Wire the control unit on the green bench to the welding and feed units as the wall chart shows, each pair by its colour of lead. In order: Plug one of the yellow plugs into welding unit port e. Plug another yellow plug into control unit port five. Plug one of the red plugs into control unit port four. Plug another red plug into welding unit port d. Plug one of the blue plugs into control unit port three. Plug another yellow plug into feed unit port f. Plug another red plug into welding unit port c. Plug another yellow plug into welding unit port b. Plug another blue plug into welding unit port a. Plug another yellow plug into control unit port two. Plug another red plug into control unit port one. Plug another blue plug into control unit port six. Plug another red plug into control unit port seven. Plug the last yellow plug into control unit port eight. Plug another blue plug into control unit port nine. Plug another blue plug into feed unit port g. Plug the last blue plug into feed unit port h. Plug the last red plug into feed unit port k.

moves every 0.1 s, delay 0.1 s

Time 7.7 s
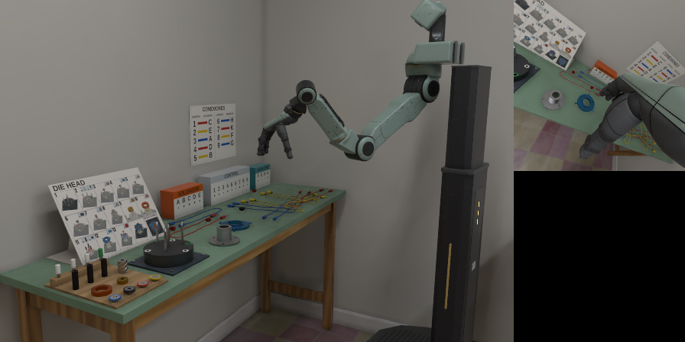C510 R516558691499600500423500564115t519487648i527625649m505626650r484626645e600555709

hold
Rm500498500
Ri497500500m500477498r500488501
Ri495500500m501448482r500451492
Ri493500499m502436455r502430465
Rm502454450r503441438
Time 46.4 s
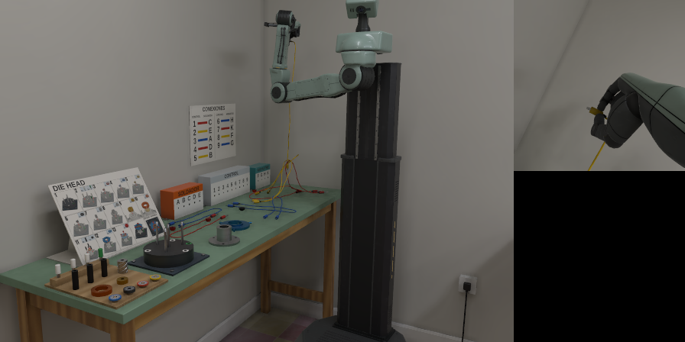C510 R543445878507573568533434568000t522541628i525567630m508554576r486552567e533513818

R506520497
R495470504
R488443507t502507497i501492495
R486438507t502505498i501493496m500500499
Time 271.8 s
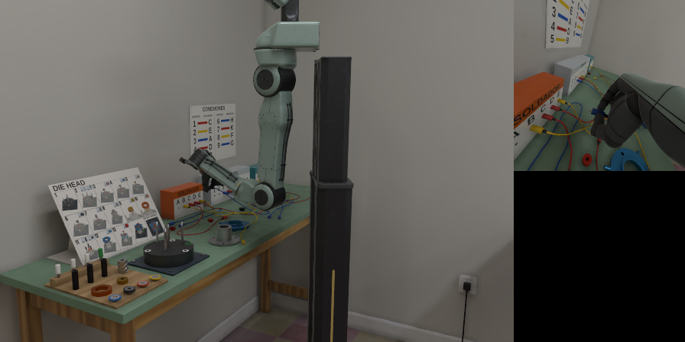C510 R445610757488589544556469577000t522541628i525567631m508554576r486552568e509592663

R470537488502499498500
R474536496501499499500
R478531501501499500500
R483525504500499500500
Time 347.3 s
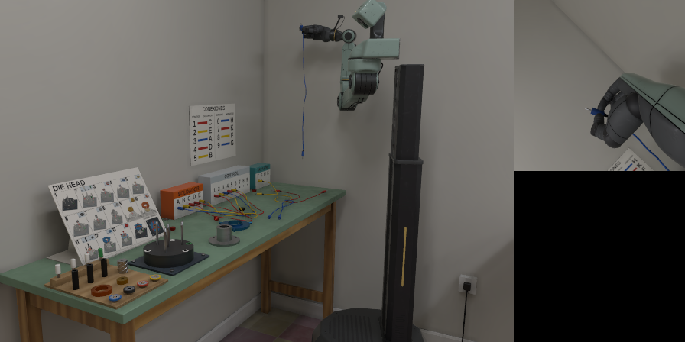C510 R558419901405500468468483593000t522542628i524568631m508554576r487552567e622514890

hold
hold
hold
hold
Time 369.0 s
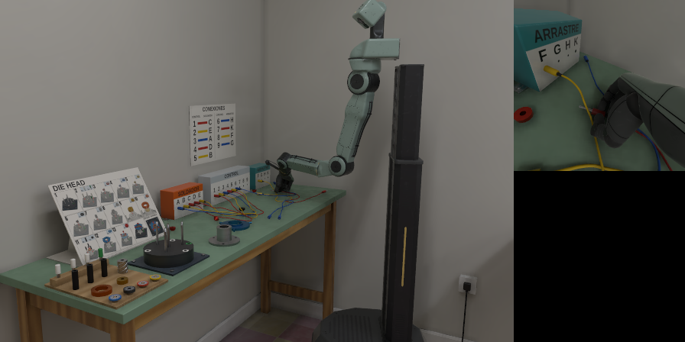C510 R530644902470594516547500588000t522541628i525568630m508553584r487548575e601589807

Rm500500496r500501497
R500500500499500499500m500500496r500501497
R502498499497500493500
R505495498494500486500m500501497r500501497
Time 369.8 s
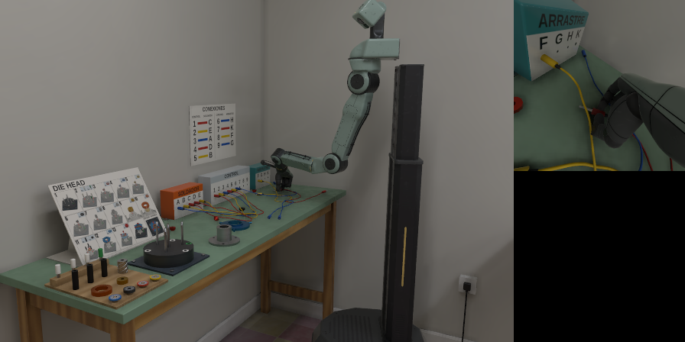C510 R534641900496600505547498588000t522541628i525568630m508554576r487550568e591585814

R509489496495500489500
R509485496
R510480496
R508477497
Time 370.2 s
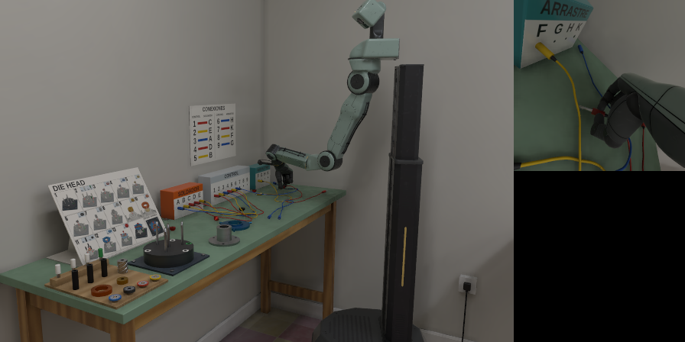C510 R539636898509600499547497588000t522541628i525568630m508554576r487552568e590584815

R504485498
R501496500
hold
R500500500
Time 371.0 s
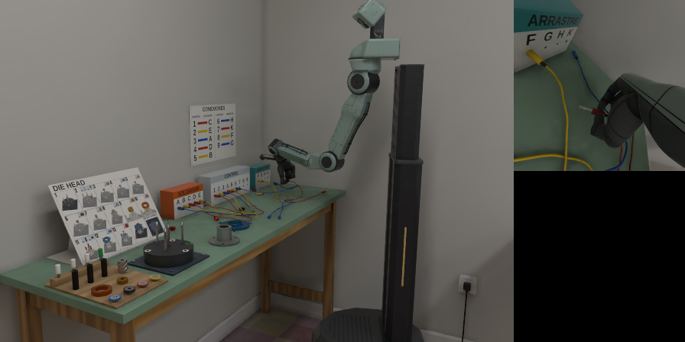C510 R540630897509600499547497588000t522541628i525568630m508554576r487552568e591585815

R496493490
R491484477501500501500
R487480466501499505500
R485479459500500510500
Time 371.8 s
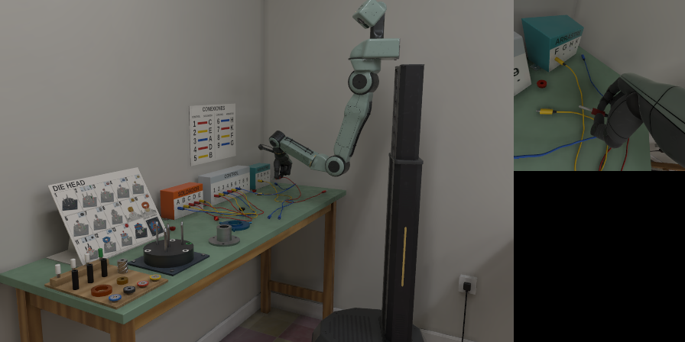C510 R526619869482598499548510587000t522541628i525568630m508554576r487552568e597589803

R463502471494506516500
R457508484493507514500
R455512501492507511500
R457515513493506508500
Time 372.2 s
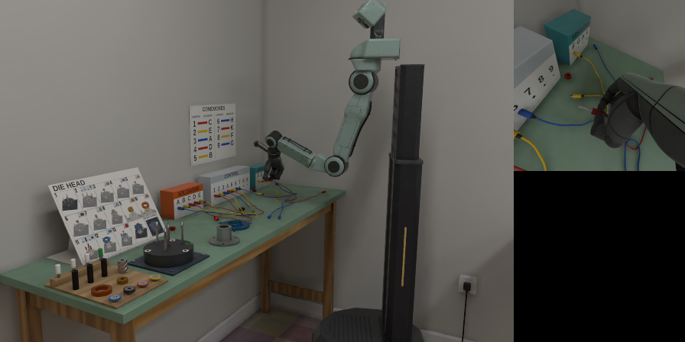C510 R508621861462592493552528581000t522541628i525568630m508554576r487552568e591587804

R464518517496504505500
R473519515498503503500
R481517511499501502500
R487514507
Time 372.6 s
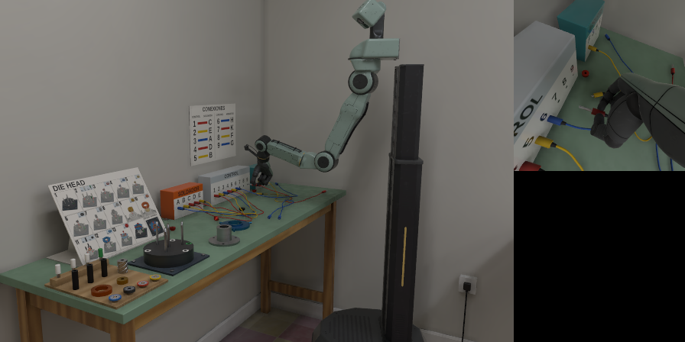C510 R495629867458590490554534577000t522541628i525568630m508554576r487552568e582583809

R493509504
R498503502
hold
hold
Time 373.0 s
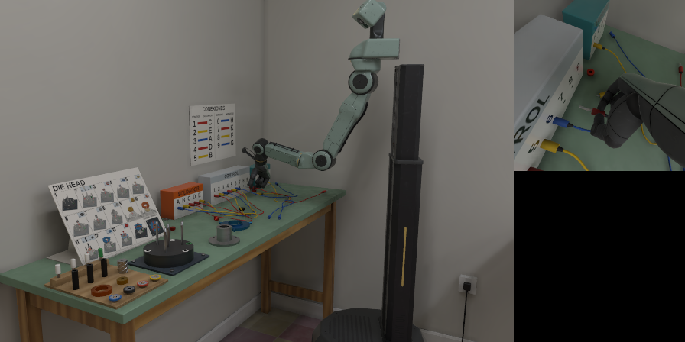C510 R493631868457590490554534577000t522541628i525568630m508554576r487552568e581582810

hold
R494503503501500502500
R488506507502500503500
R488504507502500503500
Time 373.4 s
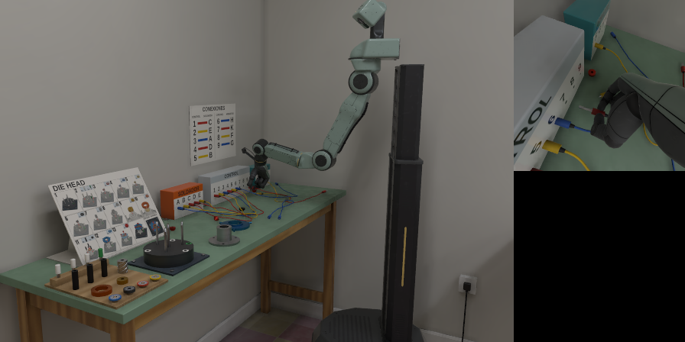C510 R491633870455589492553534578000t522541628i525568630m508554576r487552568e580582810

R490501506502500503500
R491500505
R492500504
R494499504
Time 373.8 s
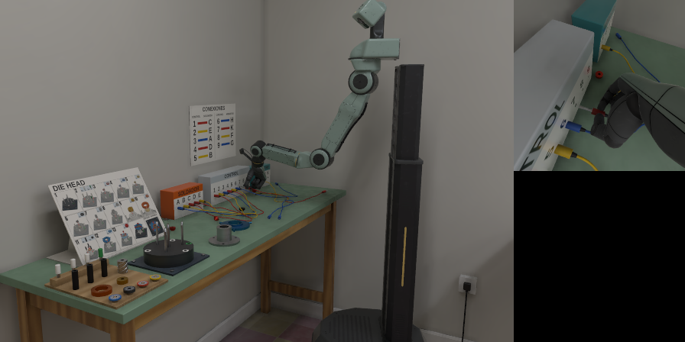C510 R486633872453588493552534578000t522541628i525568630m508554576r487552568e577580812

R495499503
R496500502
R496500502
hold
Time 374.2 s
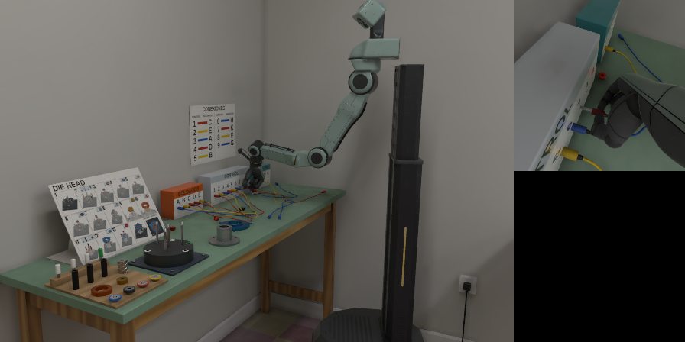C510 R485633874453588493552534578000t522542628i525568630m508554576r487552568e575579813

hold
hold
R497499502t501511495i501489495r500499500
R493499504t502519491i503482490m500500501r500499501
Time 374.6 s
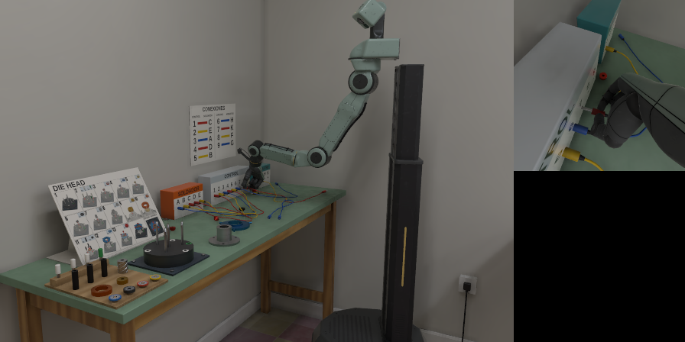C510 R484633874453588493552534578000t522542628i525568630m508554576r487552568e575579813

R492500504t504525486i505477485
R492500504t504525485i505477483
R491500505t504526485i505475483m500500499r500500499
R491499505
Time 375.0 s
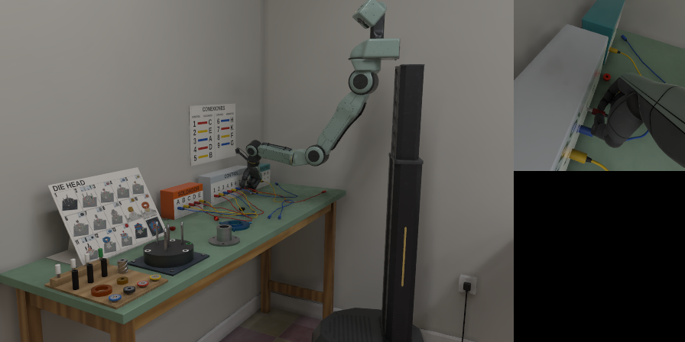C510 R481633875453588493552534578000t521543628i525568631m508554577r487551568e572576815

R489499506r500501499
R487500507
R488499507
R489499506
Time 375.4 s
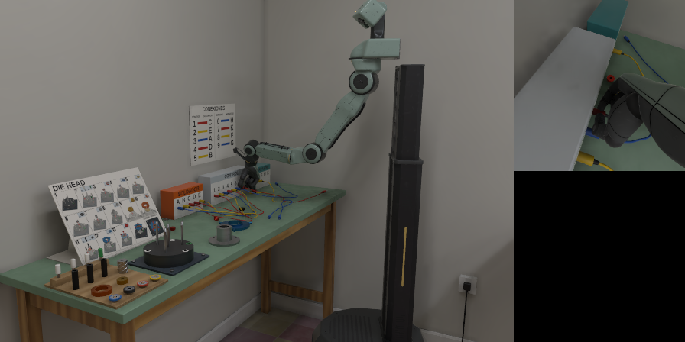C510 R479633877454588493553534578000t520543628i525568631m508554576r487552567e569574816

hold
hold
R490500505
hold
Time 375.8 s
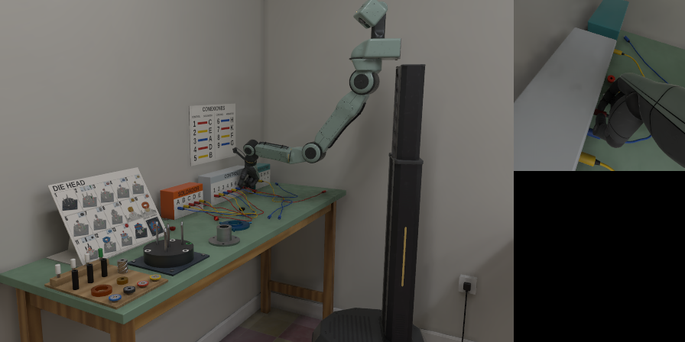C510 R478633877453588493553534578000t519543628i525568631m508554576r487552567e568574816

R492500505
R495500503
R499501501
R502501500
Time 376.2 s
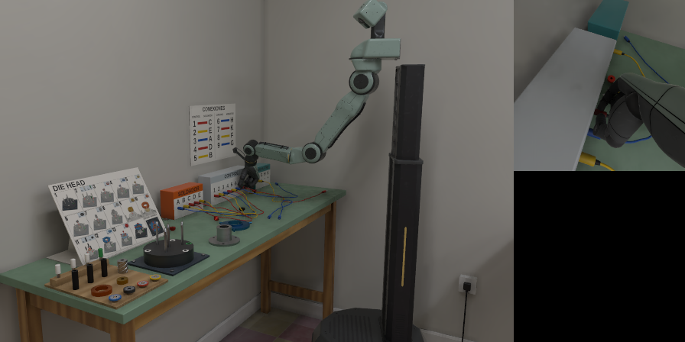C510 R478633877453588493553534578000t519543628i525568631m508554576r487552567e569575816

R503501499
hold
R502501499
hold
hold
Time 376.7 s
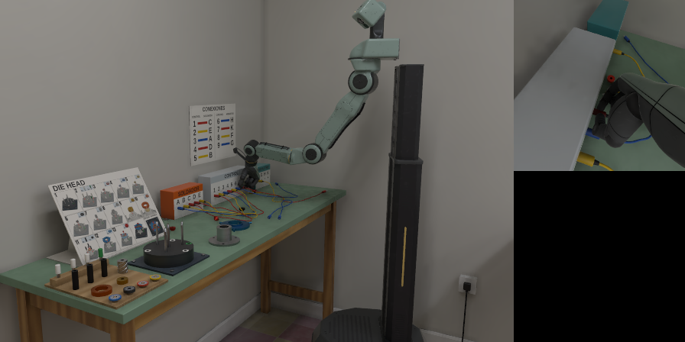C510 R479633877453588493552534578000t520543628i525567631m508554576r487552567e570575816

R501501500
R499501500t504520489i504480487
Rt501507497i501493497
Rt500499500i501500500
Ri500501500
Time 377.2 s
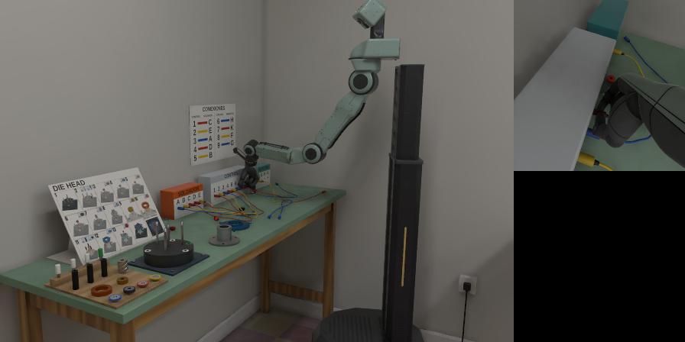C510 R479633877453588493552534578000t520542629i525568631m508554576r487552567e569575816

Rt501499500
R499501500i500501500
Rt501497500i500503500
Rt501493500i499508499m500499504r500498503
Rt501492501i498509499m500498508r500497507
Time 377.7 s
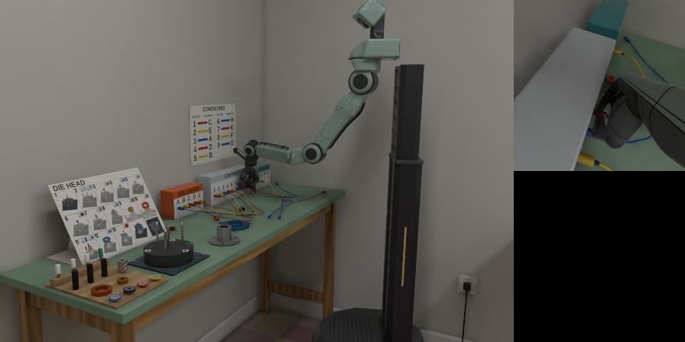C510 R478633877453588493552534578004t521539629i525571631m508554576r487552567e569575816

Rt501496500i499505499m500498509r500497508
R502498499t501501500i499500500m500500507r500498507
R507488496i500498500m500501505r500500505
R513479492m500501504r500500504
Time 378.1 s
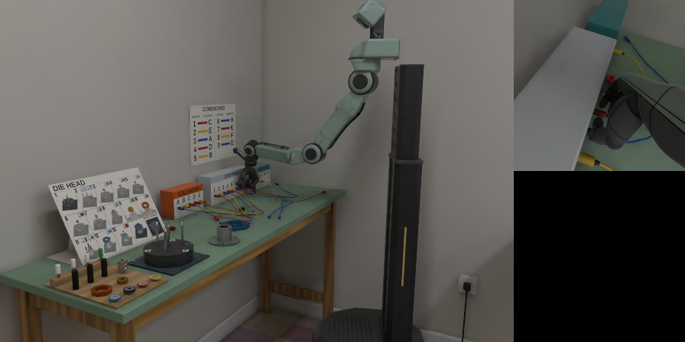C510 R479632877453588493552534578011t522535629i523577631m508552586r487548577e571576815

R517476490t500501500
R518480490
R511488493
hold
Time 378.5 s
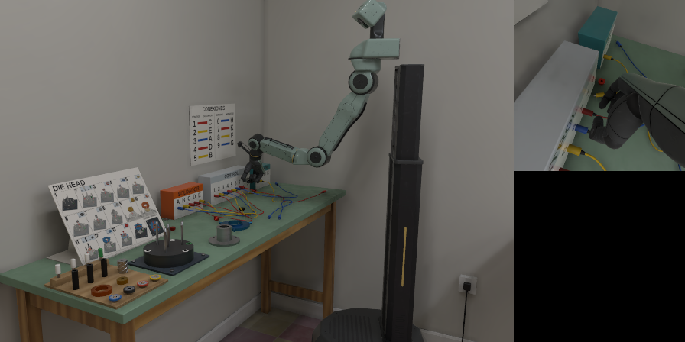C510 R486622873453588493552534578009t522536629i523576631m508552589r487548580e576579812

R500501500
hold
hold
hold
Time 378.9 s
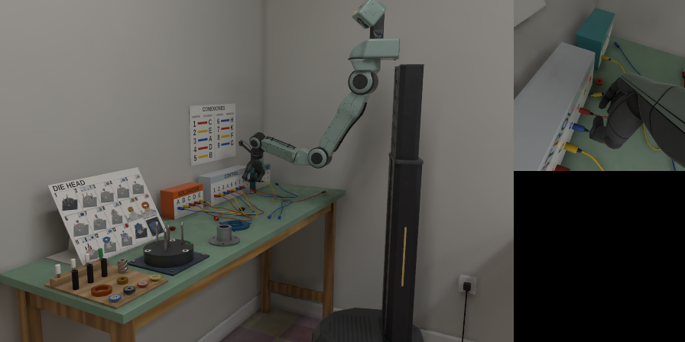C510 R486622872453588493552534578009t522536629i523576631m508552589r487548580e576579812

hold
R506500509500499500500t500499500i500501500
R512501518501496499500
R513501519503491497500
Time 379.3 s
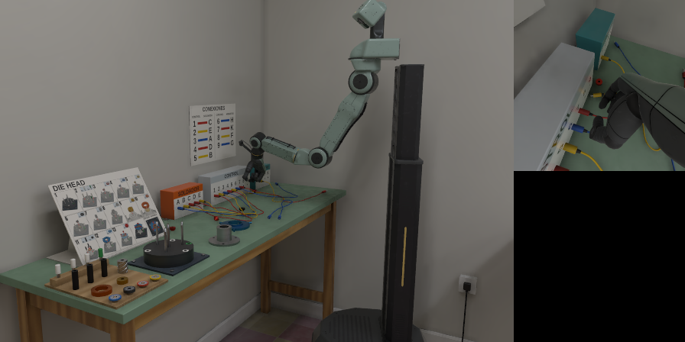C510 R488622875453588493551534579010t522536629i523577631m508552589r487548580e577580814

R509500515505487496500
R507500512506485495500
R506500510506484495500
R506501509506484496500
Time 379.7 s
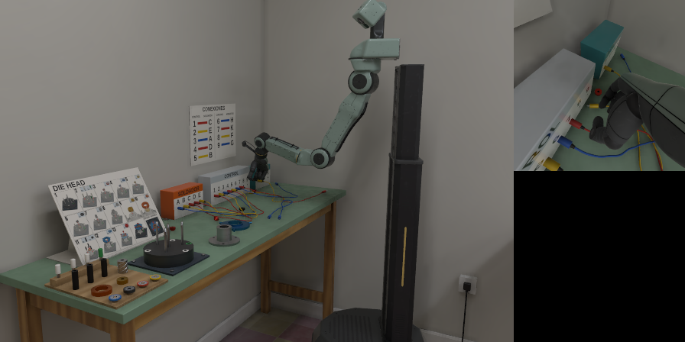C510 R492623881461592490536525590010t522535629i523577631m508553589r487548580e580581815

R506501509506484497500
R506501509507485497500
R505501509507485497500
R506503509507484497500
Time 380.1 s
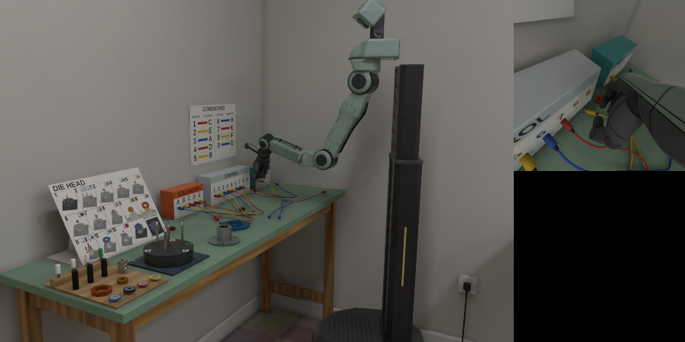C510 R495623886469595491514514598010t522535629i523577631m508553589r487548580e584583814

R506503509508484498500
R507504510508485499500
R508507510507486499500
R506514508504491500500
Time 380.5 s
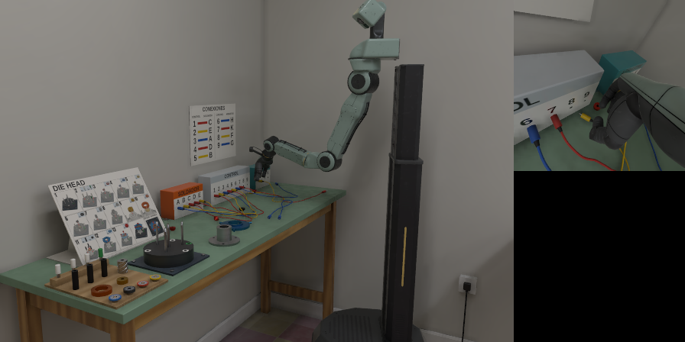C510 R498625890474596495490503599010t522535629i523577631m508553589r487548580e590585813

R504518506502496500500
R502513503
hold
hold
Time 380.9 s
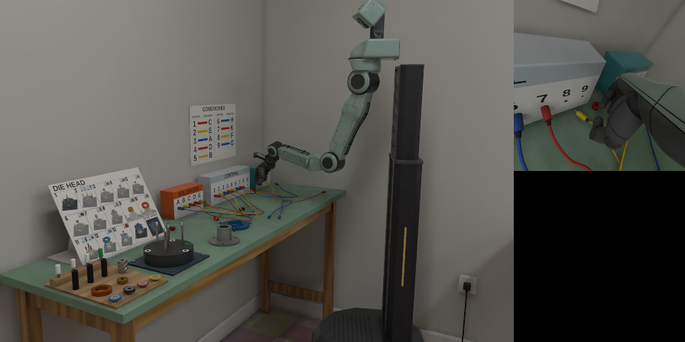C510 R500631892475597496483500599010t522535629i523577631m508553589r487548580e591585813

hold
hold
R500500500
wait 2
R501504498500507502500
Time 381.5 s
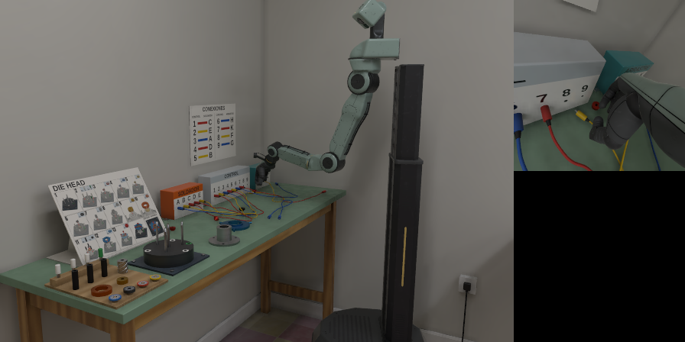C510 R500631892475597496484500599010t522535629i523577631m508553589r487548580e591585813

R501509497500515503500
R501511496500518503500
R500509497500518503500
R500508497500517503500
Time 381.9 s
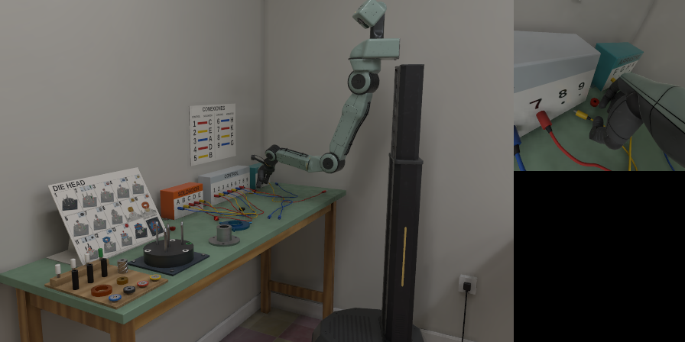C510 R500635891470595503509500600010t522535629i523577631m508553589r487548580e590585811

R501509498500516503500
R501513498501514502500
R500516498501510501500
R500516498500505501500
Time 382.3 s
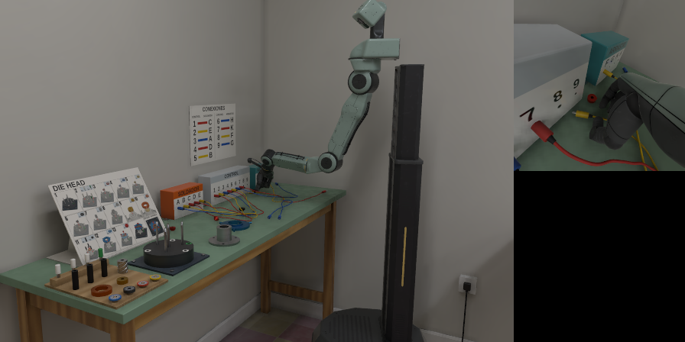C510 R500640891467594510529500596010t522535629i523577631m508553589r487548580e588585810

R500514499
R501508500
hold
Rt500501500i500498500
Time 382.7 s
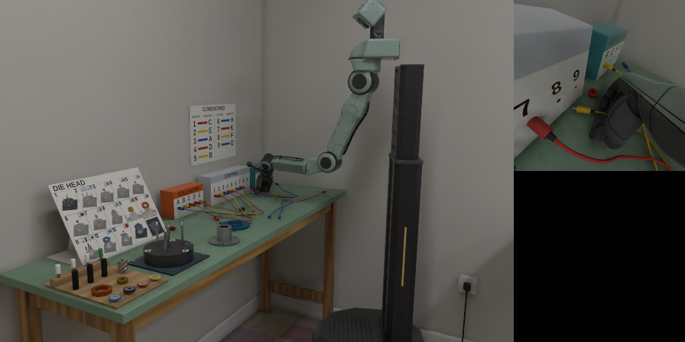C510 R500644890467594511530500595010t522536628i523577631m508553589r487548580e587585810

Rt500505500i501495500
hold
Ri501495500
R500501500i500495500
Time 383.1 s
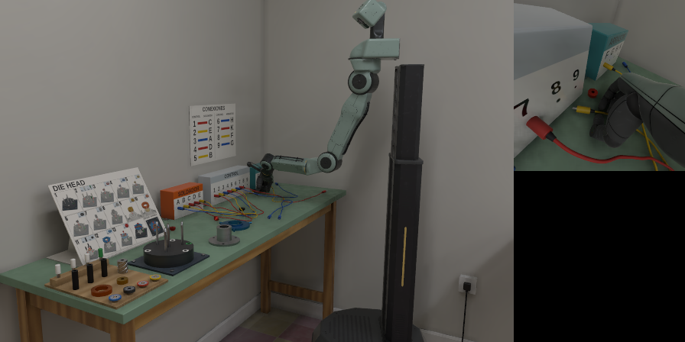C510 R500644890467594510530500595003t523540628i524572631m508553589r487548580e587585810

Ri500495500
Rt499501500i500495500
Rt500503500i501495500
Rt500504501i501495500
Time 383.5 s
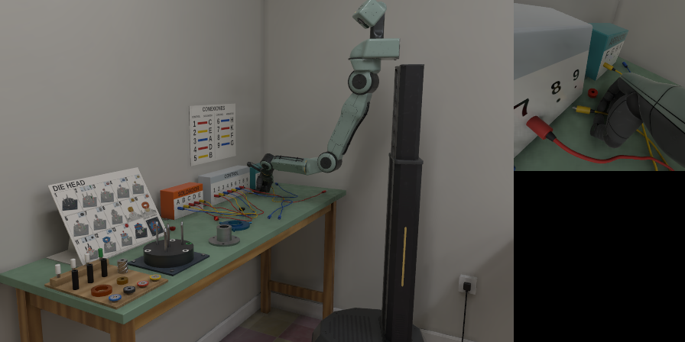C510 R500644890467594510530500595000t522541628i525566631m508553589r487548580e587585810

Rt500504501i501495500
Rt499504500i500495499
Rt499504500
Rt499500500i500499499
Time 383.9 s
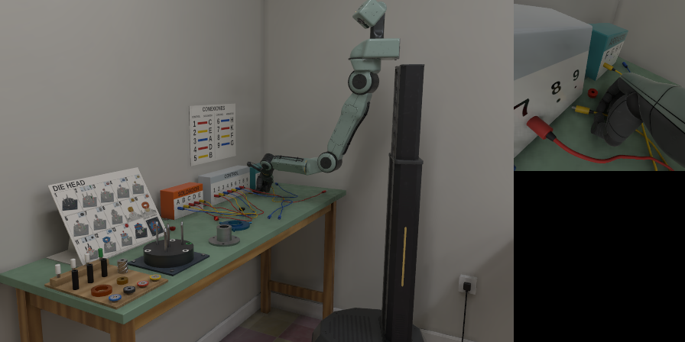C510 R500644890467594511530500595000t523544629i525562631m508553589r487548580e587585810

Rt500503499i501497498m500500499r500500499
Rt500506497i501494496m500500496r500500497
Rt501508496i502492495r500500496
Rm500500496
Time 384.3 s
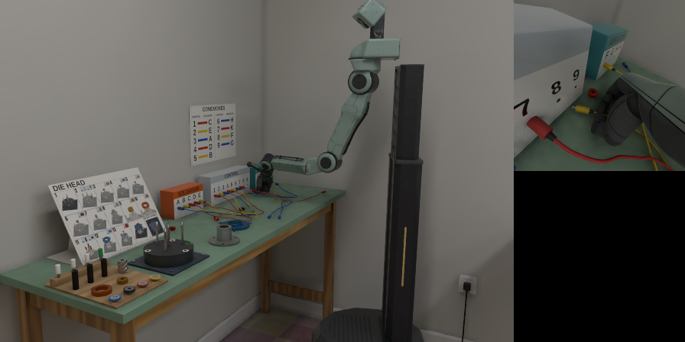C510 R500644890467594510530500595000t523545628i525562631m508553586r487548577e587585810

Rt500507497m500500496r500500497
Rm500500496r500500497
Rm500500496r500500497
Rm500500496r500501497
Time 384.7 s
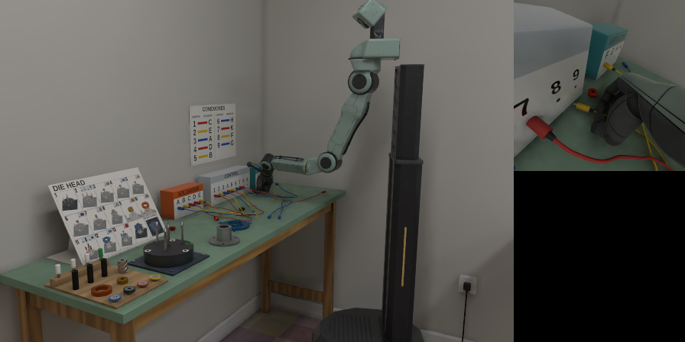C510 R500644890467594510530500595000t524545628i527562630m508553581r487548573e587585810

Rm500500496r500501497
R503500499m500500497r500501497
R508499498m500501497r500501497
R512498496
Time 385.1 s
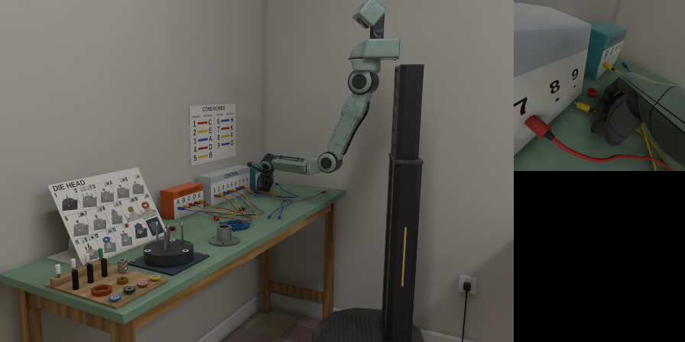C510 R502644890467594510530500595000t524545628i527562630m508553577r487550569e589585809

R515498495t500506498i500494497r500501498
R514498495t499503499i499496498r500502499
R512499496m500500501r500501500
R509501498m500500502r500500501
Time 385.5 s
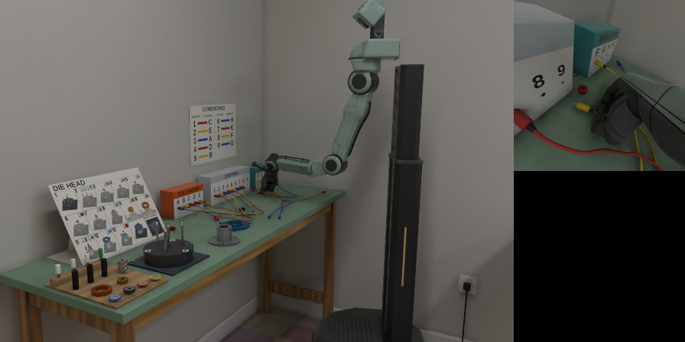C510 R508643888467594510530500595000t523545629i525562631m508554576r487552568e595588806

R505502499r500499502
R502501499t500500499i500501498m500499503r500499503
Rt499493500i499510500m500498505r500498507
Rt499489502i498516500m499499509r500497508
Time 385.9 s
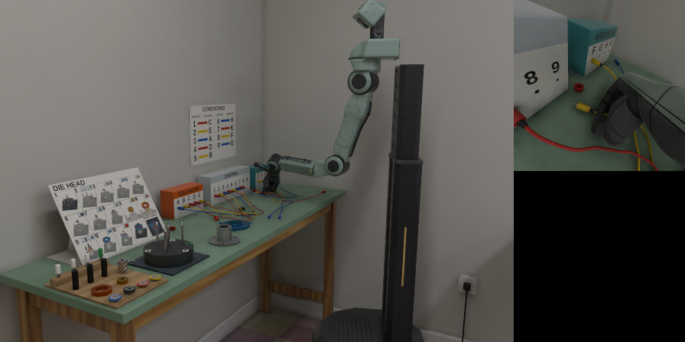C510 R509644888467594510530500595000t523544628i525565630m508552580r487550572e596588806

Rt499489502i498514500m500500506r500498508
Rt500493502m500501507r500500505
Rt500496500m500500503
Rt500497499m500500503
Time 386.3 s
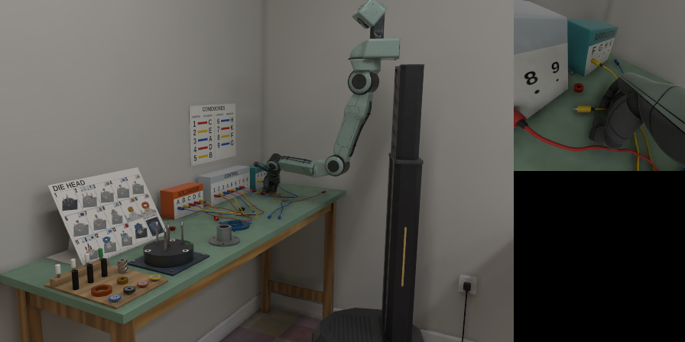C510 R510643888467594510530500595012t522534629i523579630m508552588r487548580e596588806

R500499500
R499492501
R499483501t500501500
R499477501
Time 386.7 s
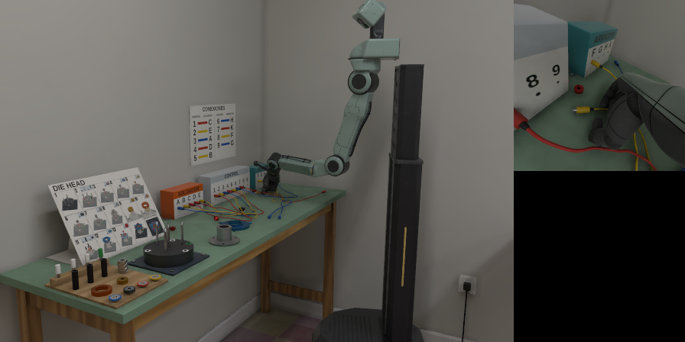C510 R509640888467594510530500595014t522532628i523579630m508552589r487549580e596588806

R499476500
R499484500
hold
hold
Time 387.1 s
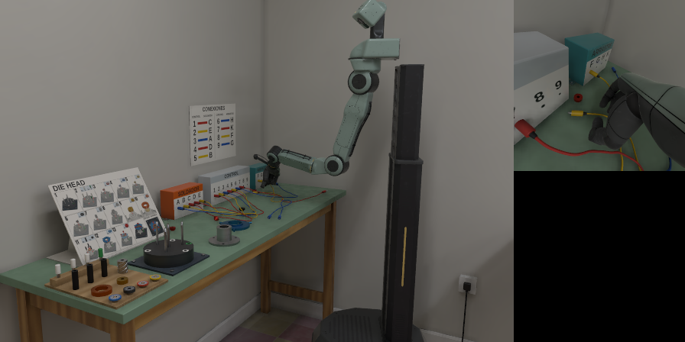C510 R509633888467594510530500595014t522533628i523579630m508552589r487549580e595588806

hold
hold
R498500500
R491503503500501500500i500499500
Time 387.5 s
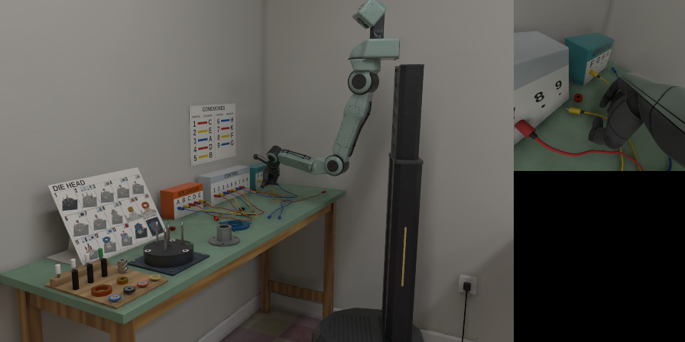C510 R509633888467594510530500595014t522533628i523579630m508552589r487549580e595588806

R483506506500502500500t501503499i501496499m500500499r500500498
R480508507500502500500t501500500i500499500m499500500r500499500
R480510506500502500500t500504499i500497499m500500499r500500499
R485513504t500500501i500501501m500500501r500500501
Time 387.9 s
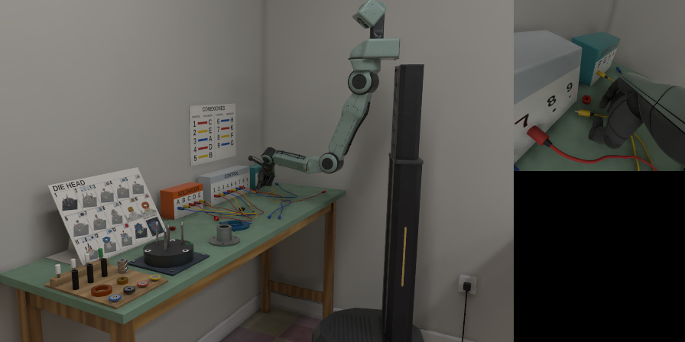C510 R501637891468594511533500594011t523535628i523577630m508552589r487548579e587585810

R491516503
R496515502
R499511501
R500505500
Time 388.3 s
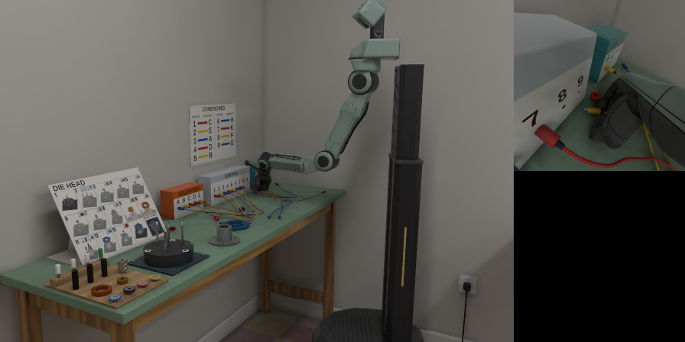C510 R498643892468594511533500594011t523535629i524578631m508552590r487548580e584583812

hold
hold
R500500500t500503500i500496500
Rt499505500i500495500
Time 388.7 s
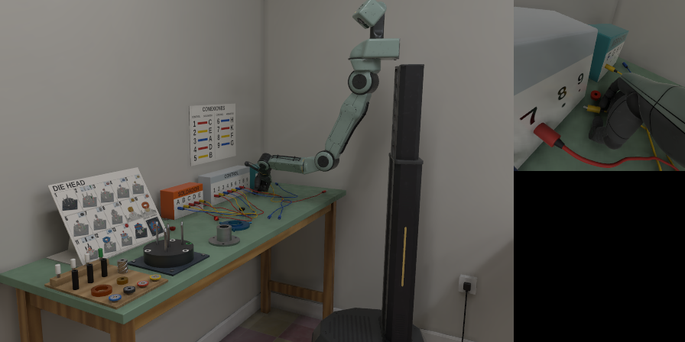C510 R498644892467594511533500594010t523535629i524577631m508552590r487548580e584583812

Ri500495500
Rt500503500i501494500
Ri501494500
Ri501494500
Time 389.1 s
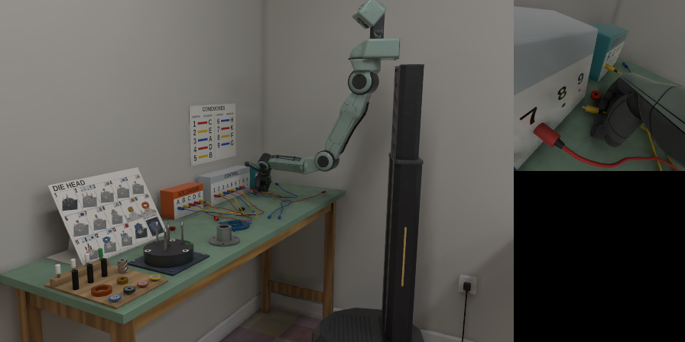C510 R498644892467594511533500594002t522540629i524570631m508552590r487548580e584583812

Rt500502500i500494500
Rt500504500i501494500
Rt500504500
Rt500501499i500498498
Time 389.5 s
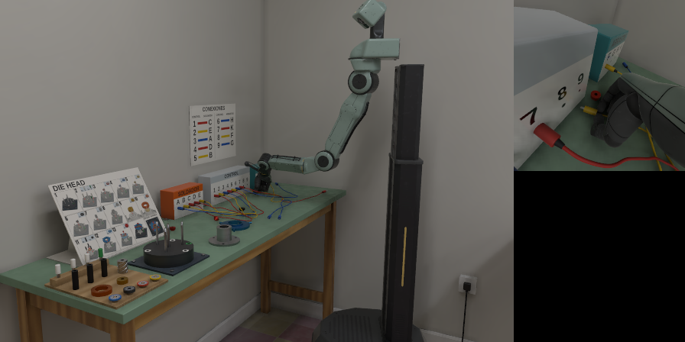C510 R498643892467594511533500594000t522542630i525565632m508552590r487548580e584583812

Rt501505497i501495496m500500497r500500497
Rt501508495i501492494m500499496r500500496
Rt501507496i501494496
Rt501505498i501496498m500500496r500500496
